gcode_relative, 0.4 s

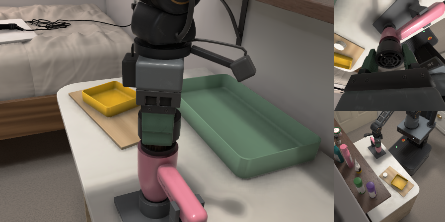R 529 -56 174, 0 0 -100, -67 -74 0, 58. Camera 291 -351 403, 57 66 -49, 78 -63 5

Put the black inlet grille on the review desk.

G91 G1 X2.4 Y22.1 Z30.2 A0.0 B-0.1 C6.3 S48.1
